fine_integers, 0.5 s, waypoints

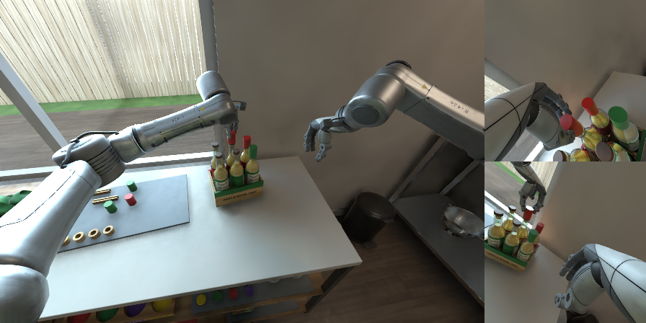R 604 -221 1132, 0 1 -100, 98 18 0, 35, tips 14 25 134, 26 76 136, 7 77 135, -11 44 71. L 770 51 1099, 0 0 -100, -98 19 0, 26, tips 15 -29 134, 26 -71 135, 6 -70 135, -11 -46 60. Base. Camera 142 0 1487, 76 1 -65, 1 -100 0
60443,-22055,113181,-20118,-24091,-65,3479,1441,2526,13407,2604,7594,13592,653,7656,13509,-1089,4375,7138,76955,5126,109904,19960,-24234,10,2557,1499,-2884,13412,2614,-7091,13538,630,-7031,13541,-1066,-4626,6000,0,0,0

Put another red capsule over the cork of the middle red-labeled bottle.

60453,-22073,113173,-20126,-24100,-42,3498,1411,2539,13405,2601,7596,13590,650,7726,13509,-1088,4375,7147,76920,5077,105823,19959,-24228,16,1108,1449,-4284,13056,2475,-6377,13344,630,-6421,13281,-1063,-4605,6024,14,-17,-1
